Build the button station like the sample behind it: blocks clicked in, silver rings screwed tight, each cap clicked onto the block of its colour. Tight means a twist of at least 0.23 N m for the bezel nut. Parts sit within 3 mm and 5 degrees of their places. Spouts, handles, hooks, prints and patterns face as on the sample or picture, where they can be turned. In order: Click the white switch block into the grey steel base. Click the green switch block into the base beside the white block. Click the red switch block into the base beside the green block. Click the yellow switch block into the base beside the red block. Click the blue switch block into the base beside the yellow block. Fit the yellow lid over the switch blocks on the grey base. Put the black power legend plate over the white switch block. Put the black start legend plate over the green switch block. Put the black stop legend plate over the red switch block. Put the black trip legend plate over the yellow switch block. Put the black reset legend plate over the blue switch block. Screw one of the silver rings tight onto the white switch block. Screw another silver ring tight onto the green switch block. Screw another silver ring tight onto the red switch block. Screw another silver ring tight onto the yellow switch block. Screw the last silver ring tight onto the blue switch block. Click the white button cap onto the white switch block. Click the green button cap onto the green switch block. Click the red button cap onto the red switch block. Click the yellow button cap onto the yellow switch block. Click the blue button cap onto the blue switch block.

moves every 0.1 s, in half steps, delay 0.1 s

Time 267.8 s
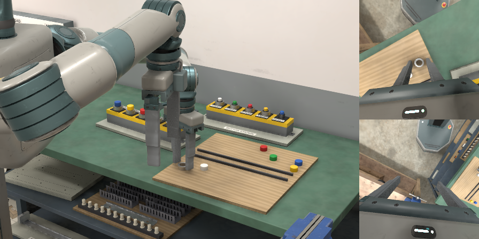C522 R493631524500600500525500597128e448578453 L503702646500600500437500578048e484635728

hold
L498498500500500498460
L498498500500500498460
L498498500500500500466
hold
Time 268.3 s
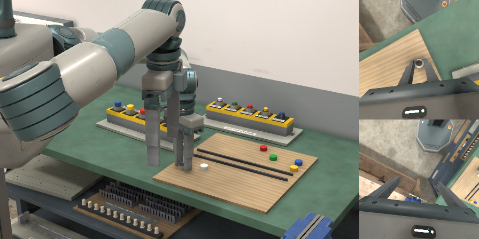C522 R493631524500600500525500597128e448578453 L503703646500600500437500578032e484636729

hold
hold
L498478498
L498456500500498498500
L502420502500496498500
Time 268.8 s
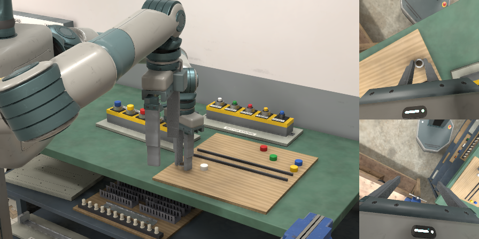C522 R493631524500600500525500597128e448578453 L503702646500600500437500578032e484636729

L509394509502490500500
L524376520502482500500
L539378534500470502500
L552400545500460500500
L561428552500454500500
